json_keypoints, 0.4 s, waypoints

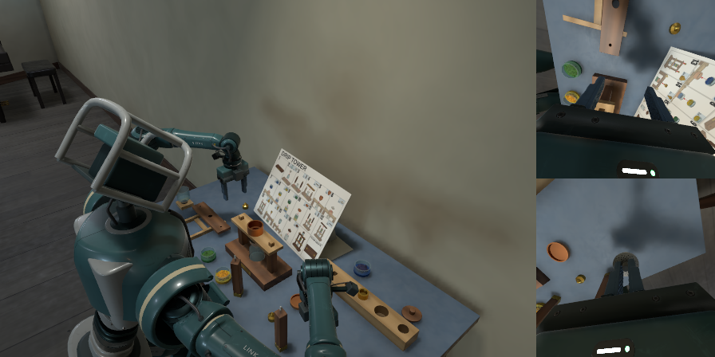R 337 -321 124, 7 -3 -100, -26 -97 1, 10. L 466 268 188, 0 0 -100, 100 -1 0, 71. Base. Camera -98 -717 924, 51 69 -51, 80 -60 -3
{"right": {"points": [328.1, -318.1, 244.0, 340.9, -306.4, 124.3, 333.0, -335.8, 124.4]}, "left": {"points": [465.6, 267.5, 308.3, 511.1, 267.3, 188.5, 420.6, 268.3, 188.2]}, "base": [0.0, 0.0, 0.000]}

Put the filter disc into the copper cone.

{"right": {"points": [358.3, -177.6, 280.8, 370.0, -170.4, 161.2, 364.8, -189.7, 161.2]}, "left": {"points": [465.6, 267.8, 308.2, 511.2, 267.4, 188.3, 420.7, 268.4, 188.0]}, "base": [-0.2, -0.1, 0.000]}
